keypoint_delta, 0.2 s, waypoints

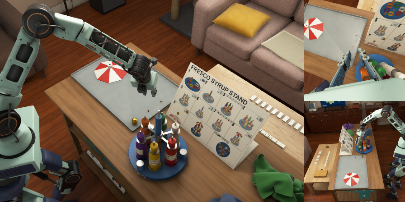R -20 967 878, 11 92 39, 97 -1 -26, 29. Base. Camera 1184, -1 76 65, 100 1 0

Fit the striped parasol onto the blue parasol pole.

R472514543482500504514500496 B500500500
